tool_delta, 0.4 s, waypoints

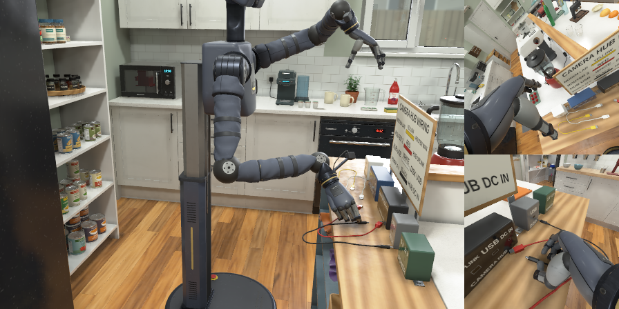R 415 588 1179, 53 85 1, 2 0 -100, 7, tips 17 31 106, 18 63 108, 7 43 74, -10 40 66, -22 40 59. L 495 129 1529, 0 100 0, -99 0 17, 96, tips 15 12 123, 21 -106 124, 4 -106 125, -13 -107 122, -28 -104 102. Base. Camera 607, 0 30 95, 100 -1 0

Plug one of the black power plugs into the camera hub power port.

R497499526500501500501t500500500i500499500r500500500l500500500 L500500500 B500500500
